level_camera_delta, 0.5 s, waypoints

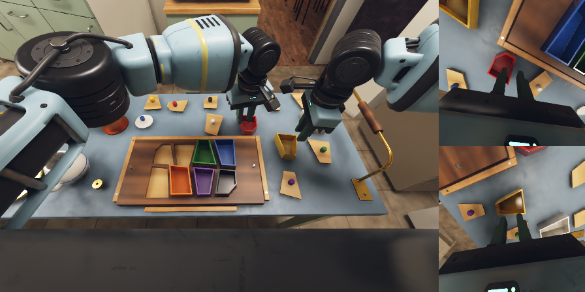R 224 375 272, -1 100 -1, 10 1 100, 22. L 77 403 348, -1 100 0, -97 -1 -26, 22. Base. Head 0 58. Camera 1204, 0 85 52, 100 0 0

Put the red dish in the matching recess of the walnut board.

R500500500500500500500 L499533504500501499500 B500500500 E500500
